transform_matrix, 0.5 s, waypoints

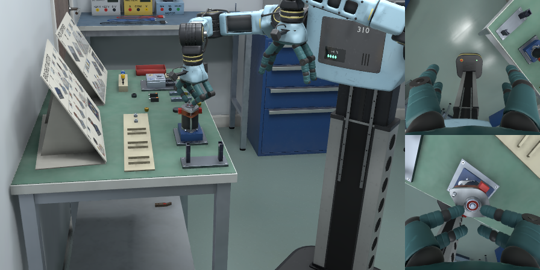R 391 -368 106, -6 2 -100, -19 -98 -1, 22, tips 19 -19 109, 19 19 109, -19 16 108, -19 -16 108. L 408 -52 273, 0 0 -100, 0 -100 0, 112, tips 19 66 131, 19 -66 131, -19 -66 131, -19 66 131. Base. Camera 1591 556 657, -74 -55 -40, -60 80 2
right matrix: 0.980 -0.191 -0.058 0.391 -0.190 -0.981 0.024 -0.368 -0.062 -0.013 -0.998 0.106; gripper: 0.022; thumb: 0.019 -0.019 0.109; index: 0.019 0.019 0.109; middle: -0.019 0.016 0.108; ring: -0.019 -0.016 0.108
left matrix: 1.000 0.000 -0.002 0.408 0.000 -1.000 0.002 -0.052 -0.002 -0.002 -1.000 0.273; gripper: 0.112; thumb: 0.019 0.066 0.131; index: 0.019 -0.066 0.131; middle: -0.019 -0.066 0.131; ring: -0.019 0.066 0.131
base: 0.000 0.000 0.000

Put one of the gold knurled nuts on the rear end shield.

right matrix: 0.980 -0.191 -0.058 0.392 -0.190 -0.981 0.024 -0.368 -0.062 -0.013 -0.998 0.113; gripper: 0.024; thumb: 0.019 -0.021 0.109; index: 0.019 0.020 0.109; middle: -0.019 0.020 0.108; ring: -0.019 -0.019 0.108
left matrix: 1.000 0.000 -0.002 0.408 0.000 -1.000 0.001 -0.052 -0.002 -0.001 -1.000 0.273
